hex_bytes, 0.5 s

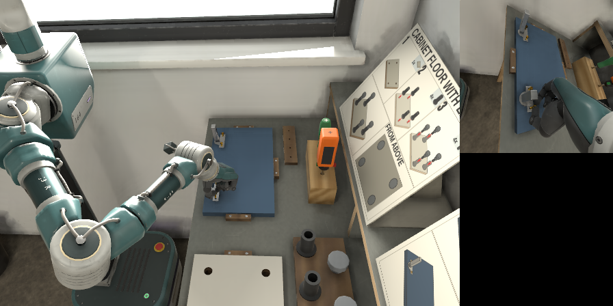R -85 814 662, -9 98 -16, 60 18 78, 0, tips 18 36 106, 19 54 108, 6 44 67, -10 42 59, -22 41 54. Base. Camera 851, -4 70 71, 100 6 0

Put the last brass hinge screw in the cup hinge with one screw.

7F47F082E8037EA804FFF800800800800800800800800800800800800800800800800800800
